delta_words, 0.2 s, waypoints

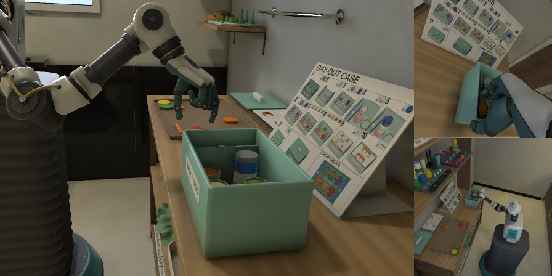R -15 236 800, -3 100 -3, 99 2 -13, 39, tips 15 10 124, 15 84 126, 6 43 74, -10 40 66, -22 40 59. Base. Camera 1186, 2 34 94, 100 -4 0

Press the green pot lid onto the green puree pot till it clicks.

R left 18 down 16 away 50 tipaway 2 ccw 10 open 1t499500500i500501500m500501499r500500500l500500500 B500500499
